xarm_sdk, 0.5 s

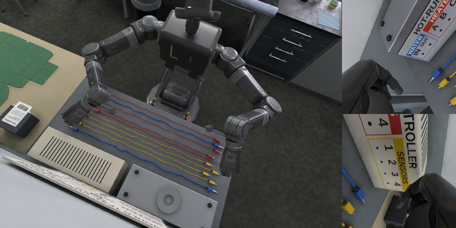R 648 -351 106, 1 -71 -70, 100 1 0, 16, tips 15 24 125, 15 67 126, 6 44 75, -10 40 67, -22 39 59. L 587 397 176, -1 42 -91, -100 0 1, 16, tips 15 -25 125, 15 -67 126, 6 -44 75, -10 -40 66, -22 -39 59. Base. Camera 819 133 951, -42 -6 -90, -39 91 12
right.set_servo_cartesian([647.9, -350.8, 105.8, -179.7, 45.3, 91.0])
right.set_gripper_position(143)
right.move_thumb(15.3, 24.4, 124.8)
right.move_index(15.4, 67.5, 125.5)
right.move_middle(6.4, 43.7, 74.6)
right.move_ring(-9.8, 39.7, 66.5)
right.move_little(-21.7, 38.8, 59.5)
left.set_servo_cartesian([586.9, 396.7, 175.8, 179.5, 24.9, -90.0])
left.set_gripper_position(141)
left.move_thumb(15.3, -24.7, 124.8)
left.move_index(15.4, -67.5, 125.6)
left.move_middle(6.4, -43.7, 74.6)
left.move_ring(-9.8, -40.2, 65.9)
left.move_little(-21.6, -38.8, 59.5)
base.move(0.0, 0.0, 0.0)

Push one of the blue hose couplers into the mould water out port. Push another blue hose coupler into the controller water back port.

right.set_servo_cartesian([676.4, -341.4, 58.1, -180.0, 44.9, 91.2])
right.set_gripper_position(0)
right.move_thumb(15.8, 38.2, 121.2)
right.move_index(16.3, 54.7, 122.0)
right.move_middle(6.4, 43.7, 72.5)
right.move_ring(-9.9, 40.2, 65.5)
right.move_little(-20.9, 39.3, 58.2)
left.set_servo_cartesian([663.1, 390.2, 71.1, 179.7, 40.9, -89.8])
left.set_gripper_position(0)
left.move_thumb(15.8, -39.2, 121.2)
left.move_index(16.9, -52.8, 121.6)
left.move_middle(6.4, -43.7, 72.2)
left.move_ring(-10.4, -40.6, 64.5)
left.move_little(-20.8, -39.3, 58.2)
base.move(0.0, 0.1, 0.0)
